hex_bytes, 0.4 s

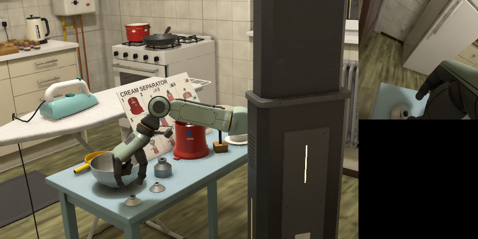R -189 649 1315, 0 100 0, -92 0 -39, 21, tips 19 28 148, 20 85 150, 8 52 89, -13 49 80. Base. Camera 723, -2 32 95, 100 5 0

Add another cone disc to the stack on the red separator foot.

8017FEA29800800800DFE80B8507F38187B07F48017FF7E48008007E5800800800
